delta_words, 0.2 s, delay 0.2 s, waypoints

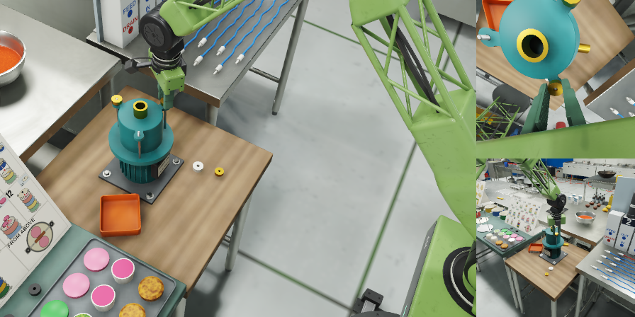R -61 956 907, 0 100 0, -44 0 90, 23. Base. Camera 1190, 10 78 62, 99 -12 0

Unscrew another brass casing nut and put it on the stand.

R right 0 ccw 54 close 23 B500500500
